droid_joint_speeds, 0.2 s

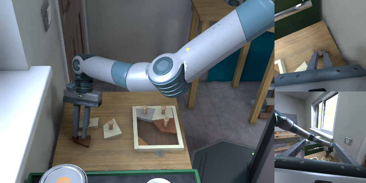R joints 20 34 -10 142 -85 58 -16, 421 -51 514, 15 99 -7, 98 -15 -8, 128. L joints 48 34 -60 61 -143 88 120, 661 467 43, -4 41 -91, 100 9 0, 21. Torso joints 898. Camera 246 1128 858, 23 -74 -63, -95 -31 3

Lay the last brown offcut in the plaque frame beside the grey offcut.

[0.00, 0.00, 0.00, 0.00, 0.00, 0.00, 0.00, 0.00, 0.00, 0.01, 0.00, 0.01, 0.00, 0.01, 0.00, 1.00, 0.000]
